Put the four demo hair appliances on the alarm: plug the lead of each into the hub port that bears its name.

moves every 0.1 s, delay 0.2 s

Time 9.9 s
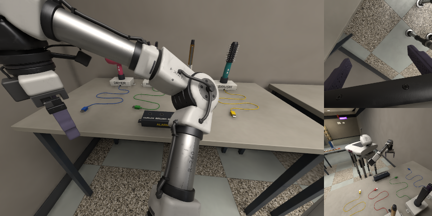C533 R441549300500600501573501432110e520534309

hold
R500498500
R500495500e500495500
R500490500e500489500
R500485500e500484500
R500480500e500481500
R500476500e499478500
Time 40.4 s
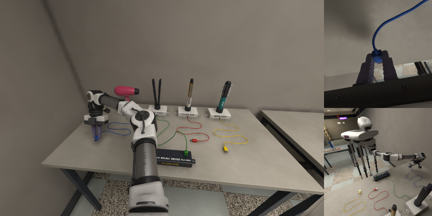C533 R409625359497593463600500492017e485571328

R500459503514500498500e505467491
R500468503511500499500e503477493
R500478502508500500500e503483494
R500489501
hold
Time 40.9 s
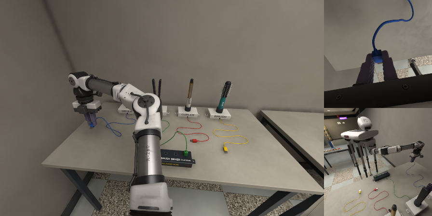C533 R409603361499599489600500492017e489554324

R500500500500500500500
hold
hold
B496497500
B490491500
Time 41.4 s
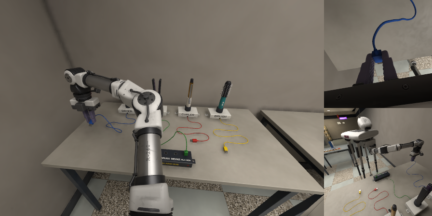C533 R409599361499600493600500492017e489552323

B482483500
B476476500
B471471499
B466466499
B462463500
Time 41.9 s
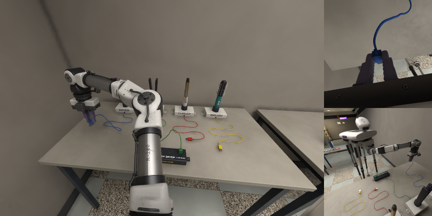C533 R409600361499600493600500492017e489552323

B459460500
B458459499
B459459499
B460461500
B463463500
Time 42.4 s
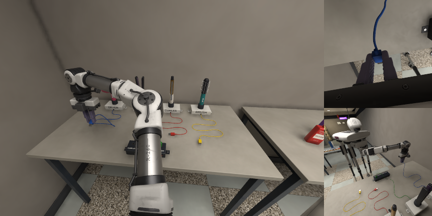C533 R409599361499600493600500492017e489552323

B466467500
B471471499
B476477500
B483483500
B490490500
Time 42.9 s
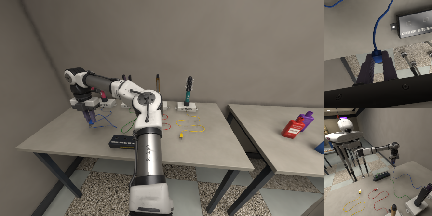C533 R409599361499600493600500492017e489552323

hold
hold
hold
hold
hold
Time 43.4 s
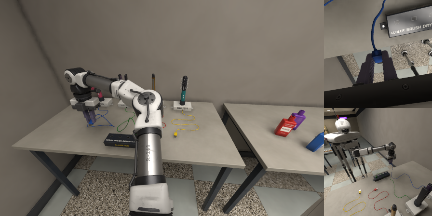C533 R409599361499600493600500492017e489552323

hold
R509500499505500499500
R519500497511500499500e529494498
R528500495516500499500e540498498
R531500494518501498500e543505498
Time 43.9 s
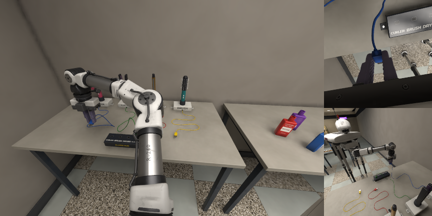C533 R410600361500600495600500492017e491551323

R533500494519501498500e542508497
R534499494520500498500e541505494
R534500495520500498500e539501491
R533502495519501498500e535505491
R532505495519501498500e533505490
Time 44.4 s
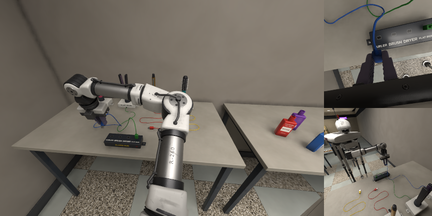C533 R426599358502596529600501492017e513552321

R532508495520500497500
R529513497520501497500
R525519499519501498500
R519525503519501498500
R514527506519500498500
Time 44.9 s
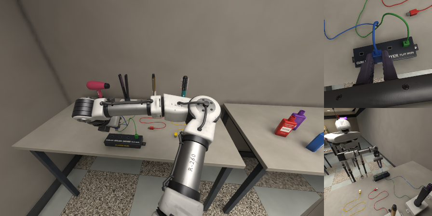C533 R443602356505579561600500491017e531553315

R509525511519500498500
R507521515517500498500
R505516516511500499500
R502511515505500500500
R501506510
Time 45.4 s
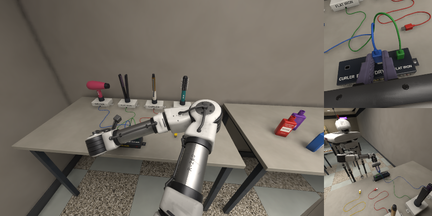C533 R450615360508554584600500491017e532556316

hold
hold
hold
hold
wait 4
R500500501
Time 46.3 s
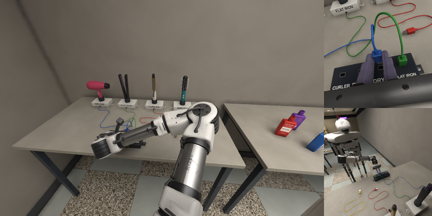C533 R451618364508550586600501491017e532559316

hold
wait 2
R499503498
R498506496
R498508496
R499507497
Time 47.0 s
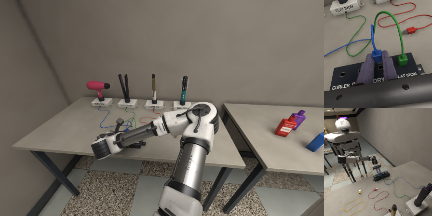C533 R450619364507550586600501491017e532559317

R499507499
R499507501
R499507503
R500506503e496500501
R500506502
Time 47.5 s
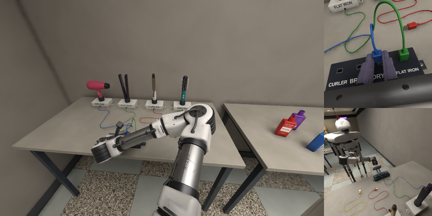C533 R450623363508550586600501491017e531561318

R500506500
R500505500
hold
hold
R500506501
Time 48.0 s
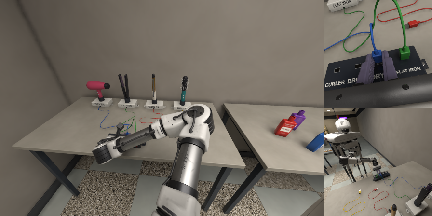C533 R450625364508549587600501491017e529562319

R500509501
R500511502
R500512503
R500512504
R500513504
R500509504497501500500
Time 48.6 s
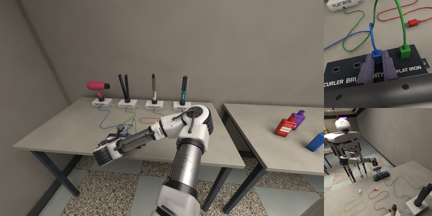C533 R450627364508548587600501491017e529563320

R500509504495500500500
hold
R500509504497500500500
R500509504501500500500
R500509503503500499500
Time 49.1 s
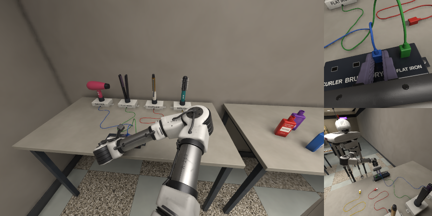C533 R450627364508550586600501490017e529564320

R500509503502500499500
hold
R500509503497500500500
R500508503496500500500
R500505503496500500500
